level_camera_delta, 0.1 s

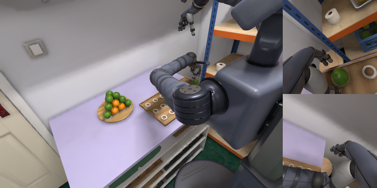R 219 253 845, 0 100 0, -38 0 92, 96, tips 15 -12 123, 21 106 124, 4 106 125, -13 107 122, -28 104 102. L 339 621 940, 0 100 0, -61 0 -79, 61, tips 15 -9 125, 24 -85 126, 6 -85 126, -10 -41 66, -21 -39 60. Base. Camera 706, -7 62 78, 99 11 0

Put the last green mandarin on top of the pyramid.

R500500500 L500517499500500500492t500493500i500503500m500504499r500500498l500500498 B500500500
